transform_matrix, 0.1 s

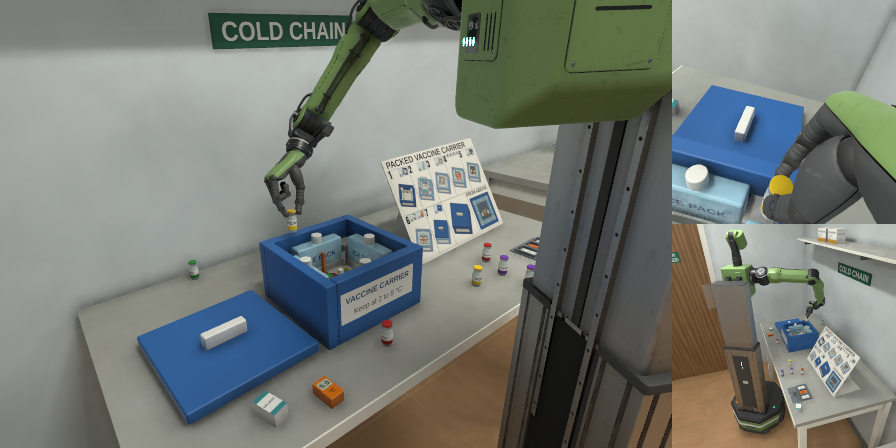R 332 -440 214, -12 35 -93, 92 38 3, 7, tips 16 31 124, 16 61 125, 7 44 63, -10 42 56. Base. Camera 359 452 548, -13 -91 -39, -99 16 -4
matrix: -0.366 0.923 -0.120 0.332 0.854 0.385 0.351 -0.440 0.370 0.026 -0.929 0.214; gripper: 0.007; thumb: 0.016 0.031 0.124; index: 0.016 0.061 0.125; middle: 0.007 0.044 0.063; ring: -0.010 0.042 0.056
base: 0.000 0.000 0.000

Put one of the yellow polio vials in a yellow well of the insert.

matrix: -0.419 0.897 -0.138 0.298 0.834 0.440 0.332 -0.401 0.359 0.023 -0.933 0.190; gripper: 0.000; thumb: 0.017 0.042 0.121; index: 0.017 0.050 0.122; ring: -0.010 0.043 0.056
